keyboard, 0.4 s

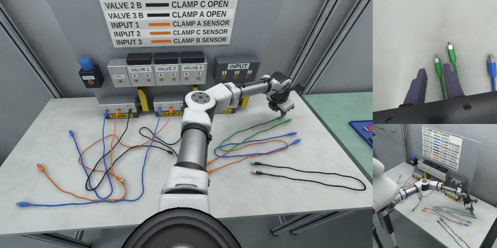R 447 555 578, 46 87 20, 40 0 -92, 29. Base. Head -4 48. Camera 602, 0 74 67, 100 0 0

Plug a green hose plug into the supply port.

> d9 f23 w1 x3
